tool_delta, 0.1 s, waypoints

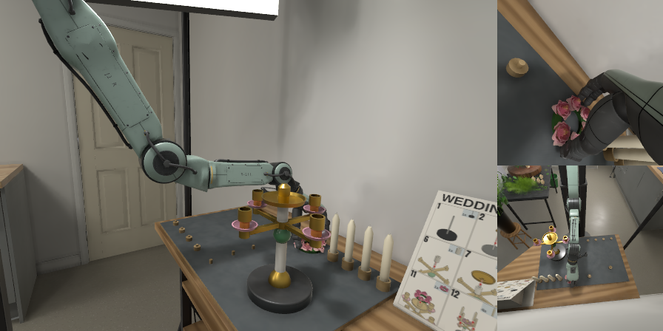R 218 387 804, 14 97 -22, 83 0 55, 88, tips 19 0 149, 31 105 150, 9 109 150, -13 49 80. Base. Camera 1277, 0 18 98, 100 -3 0

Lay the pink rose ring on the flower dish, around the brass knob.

R497500490501500502495t500506501i500502500m500498500r500500497 B499500500
